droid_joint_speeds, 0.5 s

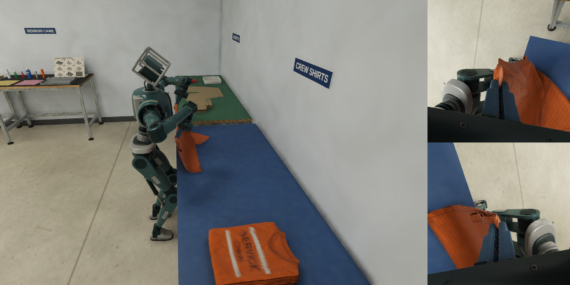R joints 121 82 -105 137 -53 112 -29, 197 -302 1066, -44 0 -90, -90 0 44, 3. L joints 123 87 -107 136 -55 115 -33, 195 322 1063, -44 -1 -90, 90 -1 -44, 4. Torso joints 405. Base. Camera 236 -1674 1756, 12 87 -47, 99 -13 1

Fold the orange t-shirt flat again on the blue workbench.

[-0.09, -0.10, -0.02, -0.10, -0.16, -0.08, -0.15, 0.99, -0.03, 0.05, -0.01, 0.03, -0.10, -0.06, 0.00, 0.99, 0.000, 0.000, 0.000, 0.000]
